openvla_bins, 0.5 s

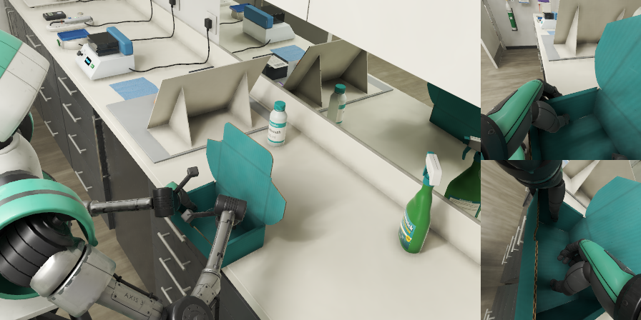R -42 205 1332, 5 80 60, -14 -59 80, 44, tips 15 17 125, 21 76 126, 4 76 126, -13 77 122, -27 78 110. L -143 124 1405, 48 44 76, 57 50 -65, 19, tips 16 -29 124, 21 -62 124, 4 -64 124, -13 -64 121, -28 -65 109. Base. Camera 956, 5 -82 -58

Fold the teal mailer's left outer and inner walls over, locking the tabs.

128 128 128 128 128 128 117 128 128 128 129 127 128 128 128 128 128 128 128 128 128 128 128 127 127 119 131 123 6 130 121 125 128 133 126 128 132 127 128 129 127 128 130 128 128 128 128
